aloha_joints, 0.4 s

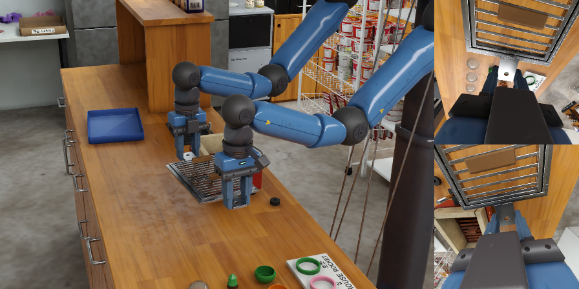R joints -13 45 65 0 -110 -77, 661 -81 167, 0 0 -100, 100 0 0, 36. L joints 0 43 70 0 -113 -90, 662 215 168, 0 0 -100, -100 0 0, 36. Torso joints 831. Base. Camera 1221 1281 839, -39 -83 -40, -90 43 0
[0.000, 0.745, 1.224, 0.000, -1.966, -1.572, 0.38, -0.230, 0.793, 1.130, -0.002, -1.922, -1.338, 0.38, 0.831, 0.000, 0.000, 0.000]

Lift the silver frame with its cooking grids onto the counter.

[0.004, 0.714, 1.159, 0.000, -1.869, -1.573, 0.27, -0.233, 0.769, 1.052, -0.002, -1.819, -1.336, 0.00, 0.832, 0.000, 0.000, 0.000]
